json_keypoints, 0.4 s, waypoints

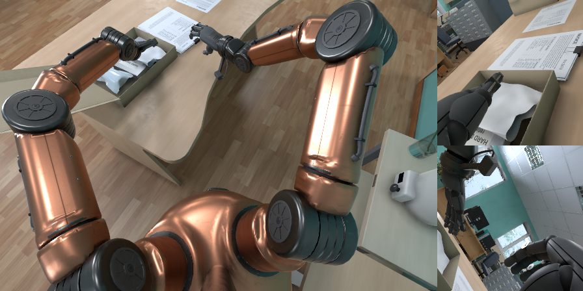R 668 -115 922, 65 29 -70, 52 50 69, 52, tips 13 7 105, 17 71 105, 4 72 105, -11 72 102. L 723 64 845, 6 -34 -94, -99 -14 -1, 24, tips 47 -88 62, 23 -121 81, 4 -129 86, -15 -122 82. Camera 41 -16 1402, 43 -12 -90, -26 -97 0
{"right": {"points": [589.5, -149.9, 1005.9, 649.2, -133.1, 897.1, 686.5, -97.2, 946.7], "thumb": [12.6, 7.2, 104.5], "index": [17.2, 71.2, 105.1], "middle": [3.5, 71.7, 105.0], "ring": [-11.0, 72.1, 101.7]}, "left": {"points": [715.7, 104.8, 957.5, 700.9, 60.6, 844.7, 744.9, 66.8, 845.3], "thumb": [46.7, -87.6, 62.1], "index": [22.9, -120.8, 81.5], "middle": [3.6, -128.5, 86.1], "ring": [-14.6, -121.6, 82.2]}}

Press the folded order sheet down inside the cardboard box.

{"right": {"points": [589.9, -149.0, 1006.5, 649.2, -133.1, 897.3, 686.8, -97.1, 946.6], "thumb": [12.7, 7.4, 104.9]}, "left": {"points": [723.0, 93.0, 927.5, 710.7, 41.2, 817.7, 753.6, 51.9, 816.7], "thumb": [46.9, -87.8, 62.3], "index": [22.1, -120.5, 80.7], "middle": [3.5, -128.6, 86.0], "ring": [-14.6, -121.9, 82.0]}}
